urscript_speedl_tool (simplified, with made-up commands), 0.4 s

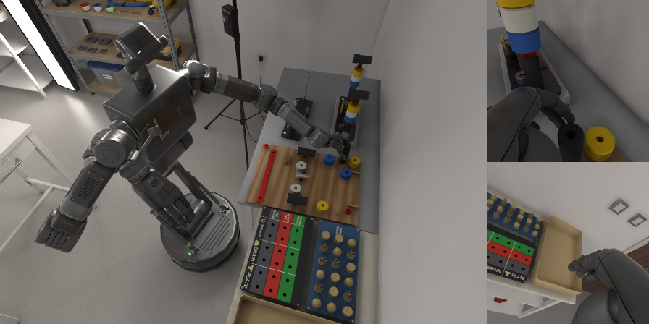R -218 677 380, 0 100 0, 84 0 -54, 96, tips 15 -12 123, 21 106 124, 4 106 125, -13 107 122, -28 104 102. L 421 1041 849, 52 82 -23, -41 0 -91, 48, tips 15 -15 124, 24 -78 125, 6 -78 125, -10 -40 66, -22 -39 59. Base. Camera 1126, -4 79 61, 100 5 0

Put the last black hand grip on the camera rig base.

right: speedl(in_tool([0.000, 0.000, 0.000, 0.00, 0.00, 0.00]), a=5)
right: rq_move(0)
right: set_thumb([0.000, 0.000, 0.000])
right: set_index([0.000, 0.000, 0.000])
right: set_middle([0.000, 0.000, 0.000])
right: set_ring([0.000, 0.000, 0.000])
right: set_little([0.000, 0.000, 0.000])
left: speedl(in_tool([0.000, 0.000, 0.002, 0.00, 0.00, 0.00]), a=5)
left: rq_move(128)
left: set_thumb([0.000, 0.000, 0.000])
left: set_index([0.000, 0.000, 0.000])
left: set_middle([0.000, 0.000, 0.000])
left: set_ring([0.000, 0.000, 0.000])
left: set_little([0.000, 0.000, 0.000])
set_base([0.000, 0.000, 0.000])
